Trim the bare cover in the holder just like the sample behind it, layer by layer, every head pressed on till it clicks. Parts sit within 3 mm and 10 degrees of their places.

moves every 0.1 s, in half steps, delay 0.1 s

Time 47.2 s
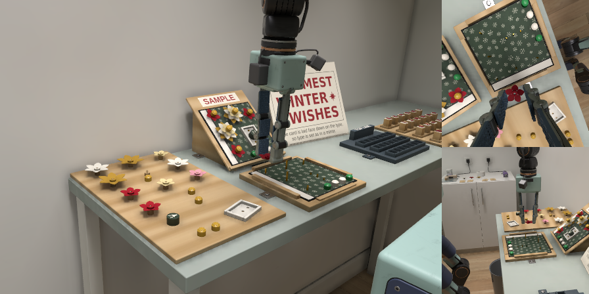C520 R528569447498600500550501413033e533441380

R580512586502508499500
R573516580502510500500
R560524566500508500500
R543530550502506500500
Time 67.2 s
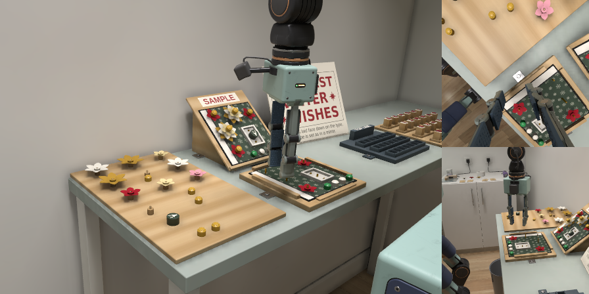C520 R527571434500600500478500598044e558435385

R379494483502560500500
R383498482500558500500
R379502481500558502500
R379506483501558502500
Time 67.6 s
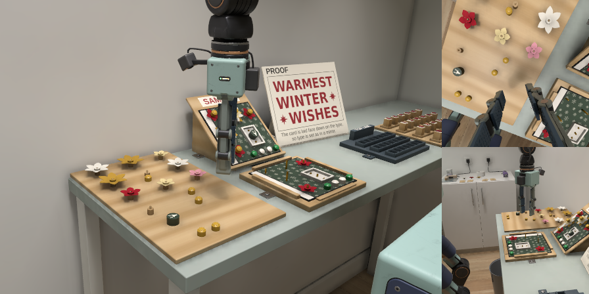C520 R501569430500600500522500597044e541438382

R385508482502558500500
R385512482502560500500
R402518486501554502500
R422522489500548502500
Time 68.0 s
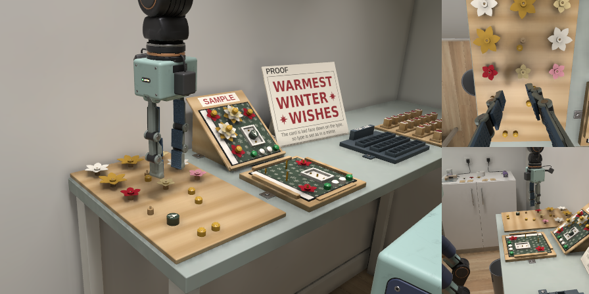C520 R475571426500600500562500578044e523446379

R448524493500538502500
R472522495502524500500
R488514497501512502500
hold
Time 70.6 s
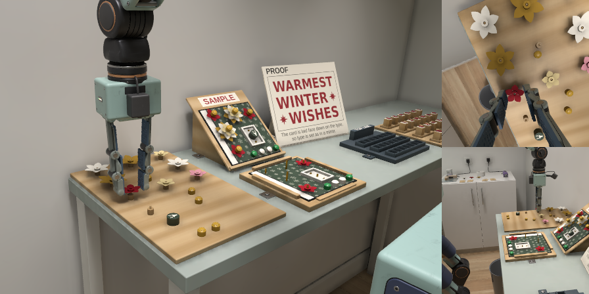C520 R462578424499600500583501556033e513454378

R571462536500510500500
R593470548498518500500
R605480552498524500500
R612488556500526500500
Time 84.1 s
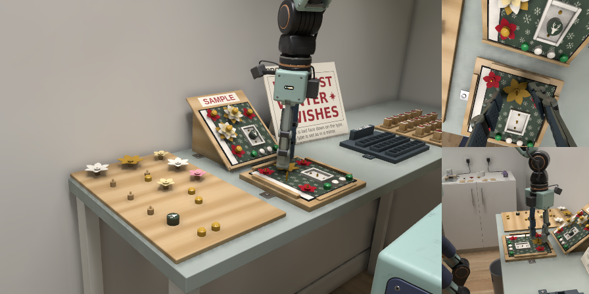C520 R537577462499600501532500595054e557449399

R402472455500520500500
R389480458501526502500
R378486468501528502500
R376492478501528502500
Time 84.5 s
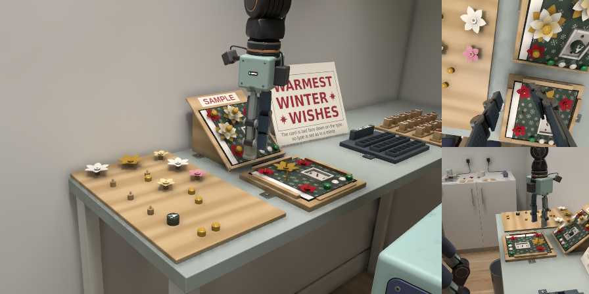C520 R517570453498600502545499589054e547444392

R379498491501526502500
R376500501501526502500
R372504512501526504500
R375510521501526504500
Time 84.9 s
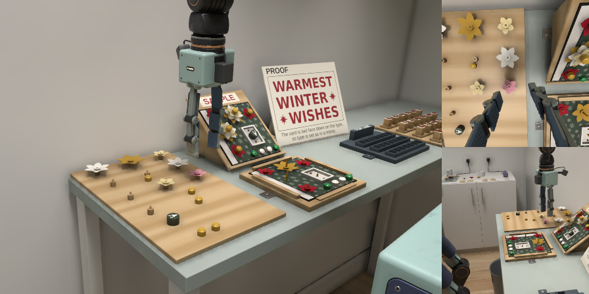C520 R490569451497600503563499578054e532449389

R385514532503528503500
R394516536503526503500
R411522536503522503500
R436524534503520503500
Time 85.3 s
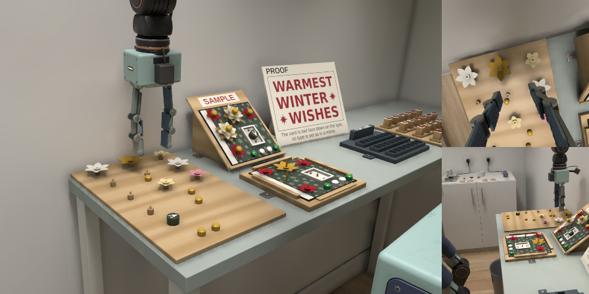C520 R464571456497600504577500564054e517466391

R461522523503514505500
R480518514501508504500
hold
hold
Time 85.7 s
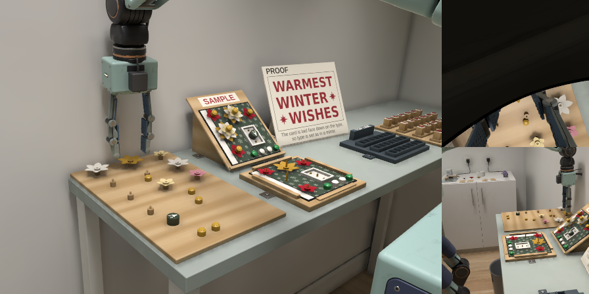C520 R455576461496600505584501555054e512481394

R500500500
hold
R500504500
R500512500
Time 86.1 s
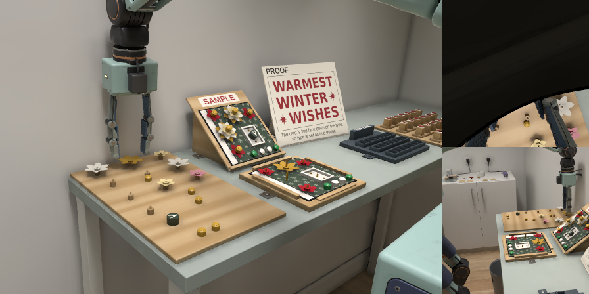C520 R454576461495600505584501555054e512481394

R500518500
R500518500
R500512500
hold
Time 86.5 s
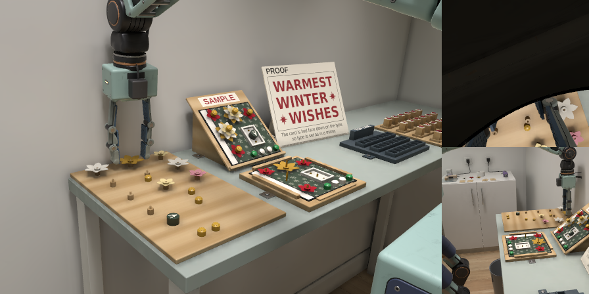C520 R454579461495600505584501555054e512482394

hold
R500498500500500500489
hold
hold
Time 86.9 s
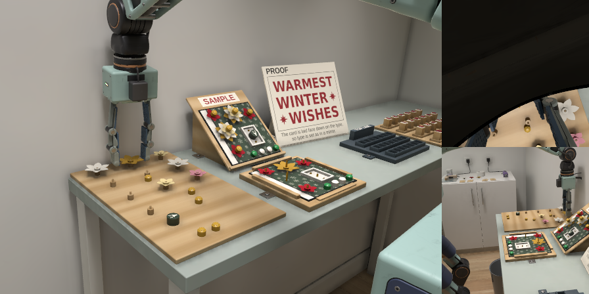C520 R454580461495600505584501555053e512483394

hold
hold
R500500500500500500494
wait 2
R502482500
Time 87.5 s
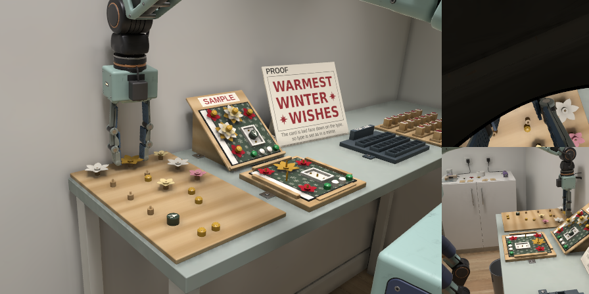C520 R454580461495600505584501555048e512483394

R509464498500498500500
R538454489500490500500
R571458480500480498500
R599466475498468500500
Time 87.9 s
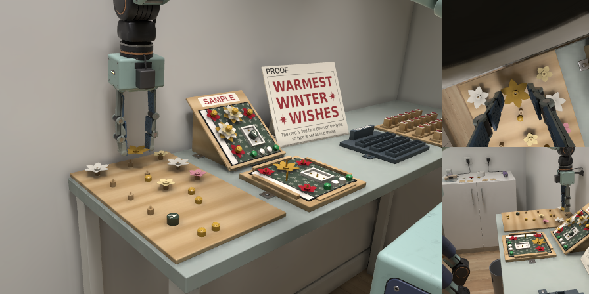C520 R460573460495600506581501559048e514474393

R612476472498460500500
R620484472499454498500
R622488472499454498500
R622494474496454499500
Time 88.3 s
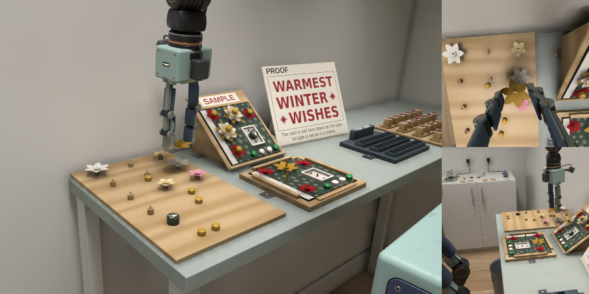C520 R484567454493600505558500581048e529453390

R619498478496454499500
R622504481499454498500
R619506484499456498500
R615510485498454500500
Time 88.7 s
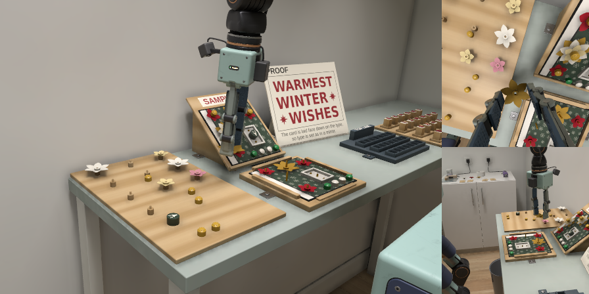C520 R511568450493600503528500596048e547442390

R610516488498454500500
R590522493500460500500
R569526494500466500500
R540526497500476498500
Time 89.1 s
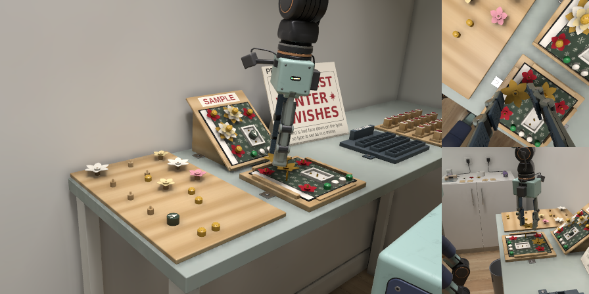C520 R533571448492600500496499600048e562440391

R517522498500484498500
R502514499
R500504500
hold
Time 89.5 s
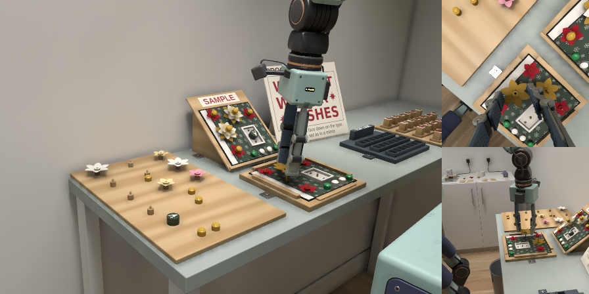C520 R536575447493600500486499599048e565441393

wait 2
R500502500
R501504502
R501506502
R500506500
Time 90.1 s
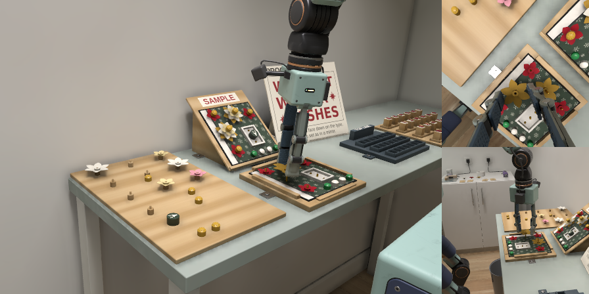C520 R536576448493600500486499599048e565442393

R500506500
R500508500
R500510500
R500510500
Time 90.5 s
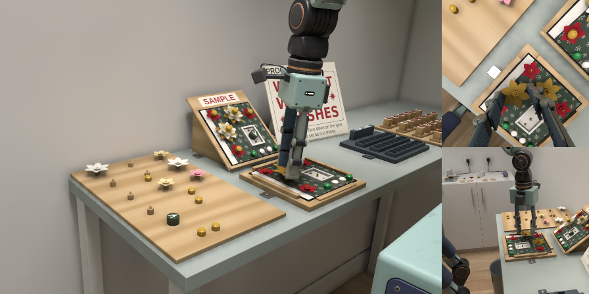C520 R536577447493600500486499599048e565443394

R500510500
R500510500
R500512500
R500512500
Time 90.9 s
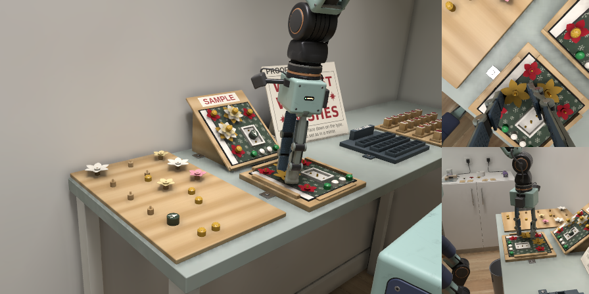C520 R536580448493600500486499599048e565444395

R500510500
R500506500
R500506500
R500500500
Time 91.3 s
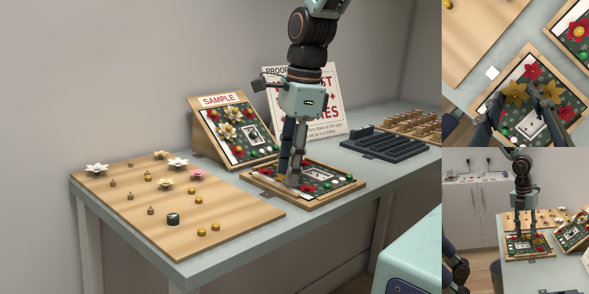C520 R536581448493600500486499599048e565445396

hold
hold
hold
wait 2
R500500500500500500510
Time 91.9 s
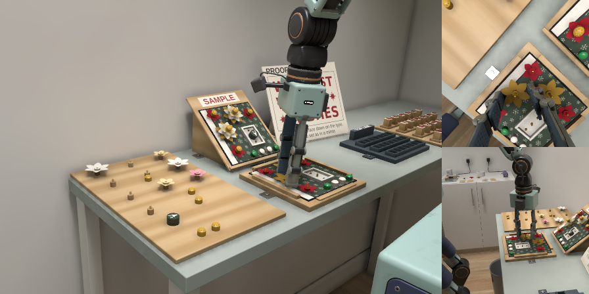C520 R536581447493600500486499599048e565445396

R500500500500500500506
hold
hold
R498490500
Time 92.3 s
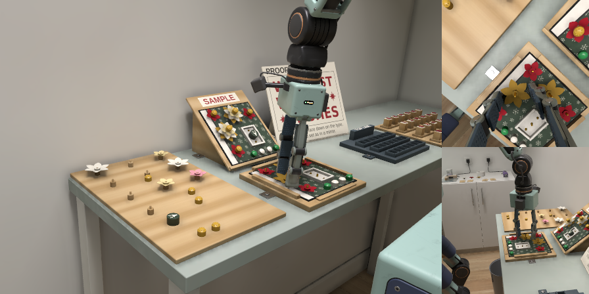C520 R536581447493600500486499599054e565445396

R498472500
R479458495500504500500
R443452488499512498500
R410460488499520498500
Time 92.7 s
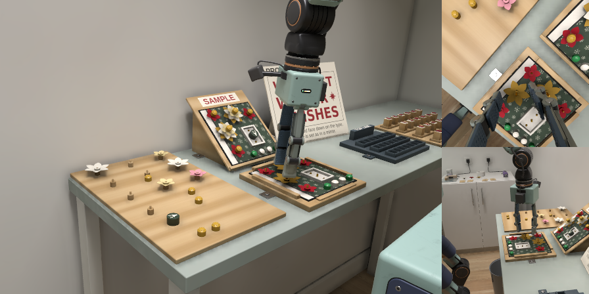C520 R533575447493600500488499599054e564442393

R389472499499526498500
R379486514499532496500
R378498526499532496500
R380504536501532496500
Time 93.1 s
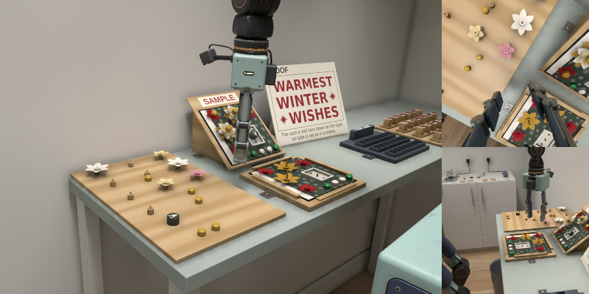C520 R508569447496600500509501600054e550442391

R388510547501534496500
R399518549500532498500
R421526546500528498500
R448526537502522499500
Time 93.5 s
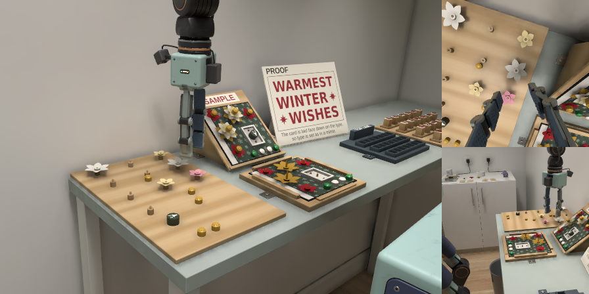C520 R485572457499600499533501594054e532456395

R472524522502514500500
R487518511
R499508506502502500500
hold
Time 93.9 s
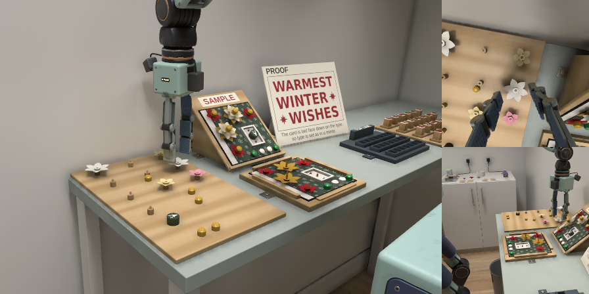C520 R480576461499600499542501591054e526467398

hold
hold
R500508500
R500516500
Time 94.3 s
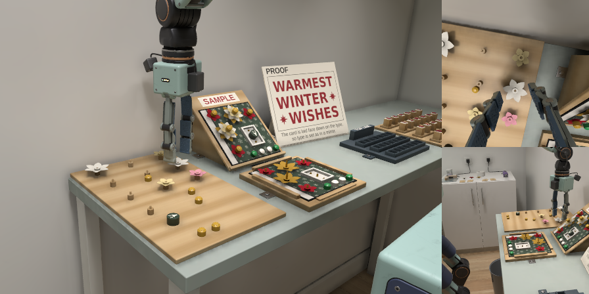C520 R480576461499600500542500591054e526467398

R498518500
R500512500
R500506500
hold
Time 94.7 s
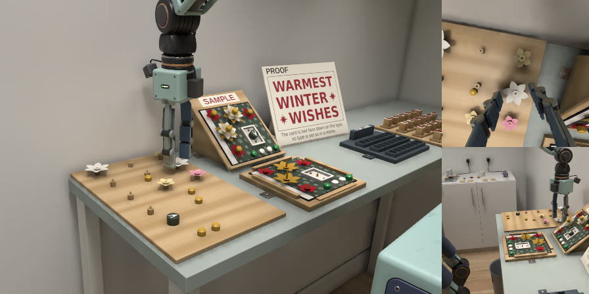C520 R480580461499600500542500591054e525469399

hold
R500500500500500500485
hold
hold
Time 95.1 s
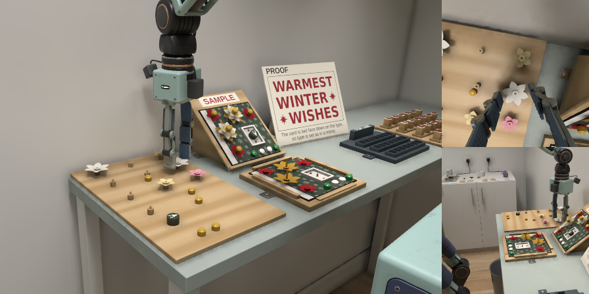C520 R480580461499600500542500591049e525469399

hold
hold
R500500500500500500494
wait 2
R500482500
R505464495
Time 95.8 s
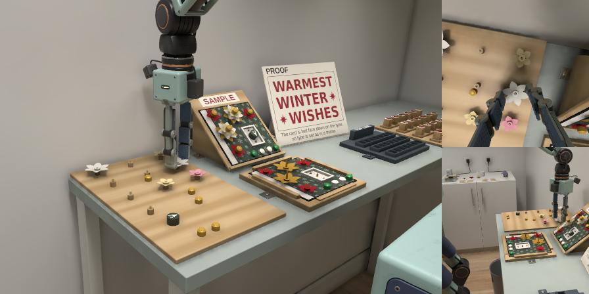C520 R480580461499600500542500591044e525469399

R528456480500504500500
R552456463500510500500
R581462456500514500500
R599470456498518500500
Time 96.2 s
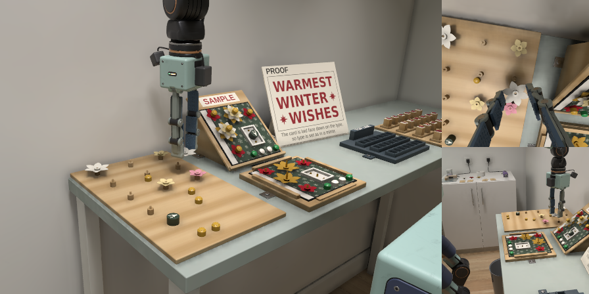C520 R485572457499600501545500589044e530458395

R611482468498520500500
R611490484498520500500
R614498503498520500500
R614504522498520500500
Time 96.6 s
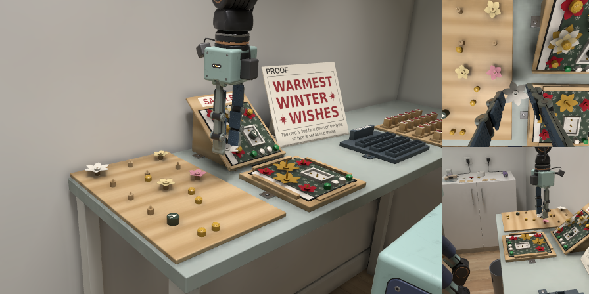C520 R508567450499600501557500582044e541443389

R604512536498518500500
R590516545498518500500
R569522546500518498500
R552526542500516498500
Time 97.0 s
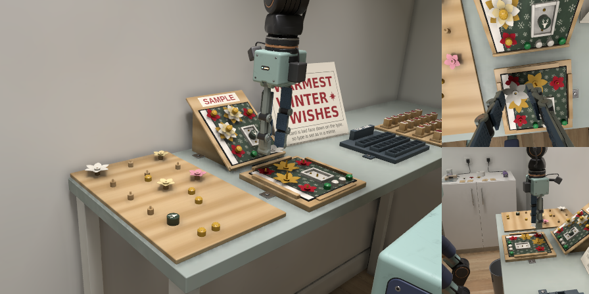C520 R531569457498600500568501573044e551444393

R527526525500510498500
R510524511502506499500
R501514502
hold
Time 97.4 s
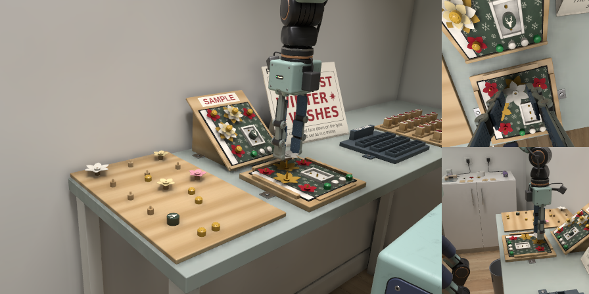C520 R538575463499600500574500567044e553449398

hold
hold
R500502502
R500504502
R500506500
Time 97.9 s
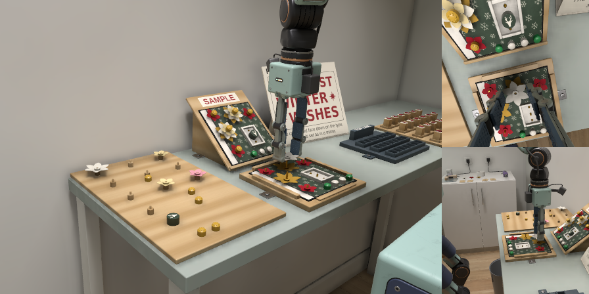C520 R538575463500600501575500567044e553449398

R500506500
R500506500
R500508500
R500508500
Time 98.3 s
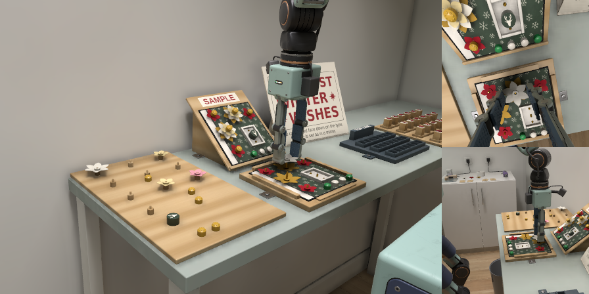C520 R538577463500600501575500567044e553450398

R500510500
R500512500
R500512500
R500508500
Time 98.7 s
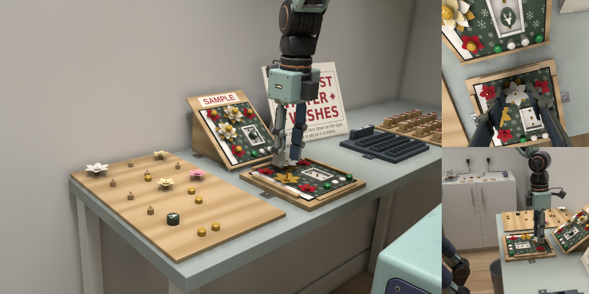C520 R538579463500600501575500567044e552451399

R500506500
R500506500
R500508500
R500500500
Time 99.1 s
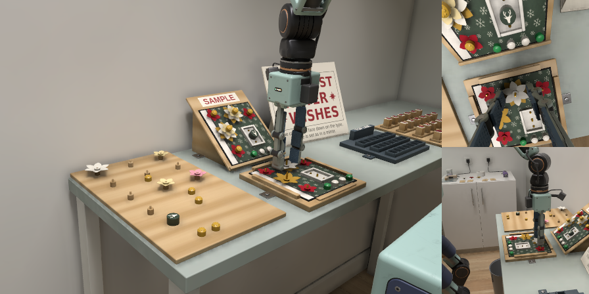C520 R538580463500600501575500567044e552452400

hold
hold
hold
hold
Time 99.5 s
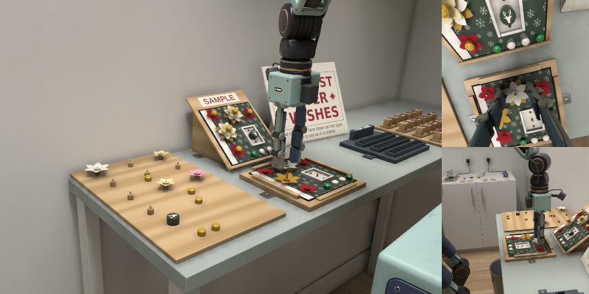C520 R538580463500600501575500567044e552451400

hold
R500500500500500500510
R500500500500500502506
hold
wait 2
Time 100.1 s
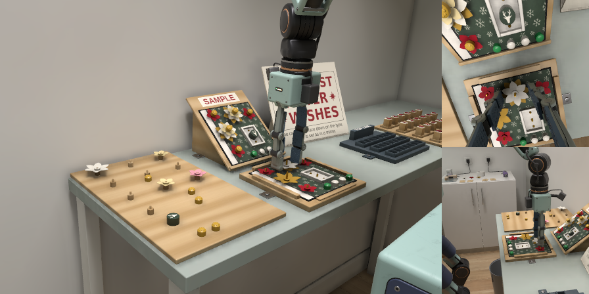C520 R538580463499600501575500567050e553451400

R496486499
R492468498500500500504
R465460485500502500500
R433464469500508500500
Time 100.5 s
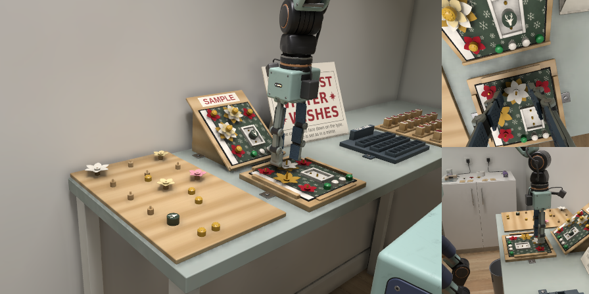C520 R537577463499600501575500567053e553450398

R404474462500514498500
R392482463502516500500
R385488466502518500500
R382490467502520500500
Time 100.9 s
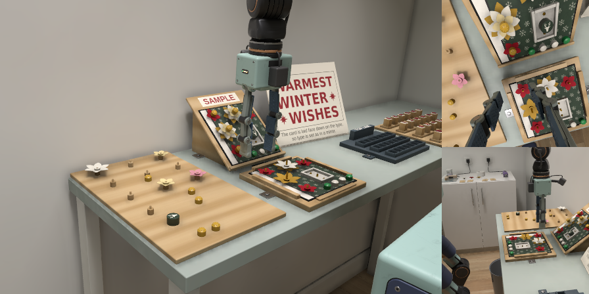C520 R518571456499600501580500560054e543445391

R377494472501520502500
R380498477501518502500
R381502483502518500500
R374502485504520501500
